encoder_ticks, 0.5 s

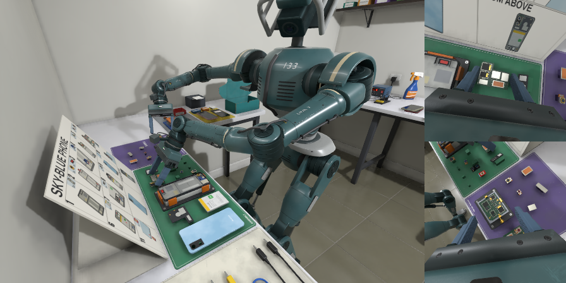R joints 56 77 -63 98 -70 63 -56, 461 -334 84, 22 53 -82, 93 -38 1, 83. L joints 68 -3 -85 69 -148 77 76, 576 -82 23, 59 0 -80, 0 -100 0, 67. Torso joints 352. Base. Camera 696 536 454, -45 -77 -45, -86 51 -2
2690,2924,1327,3166,1255,2760,1408,83,2820,2017,1084,2829,363,2922,2913,67,352,0,0,2048

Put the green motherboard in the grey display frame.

2690,2924,1326,3167,1255,2760,1408,83,2826,2019,1088,2835,367,2930,2911,65,352,0,0,2048
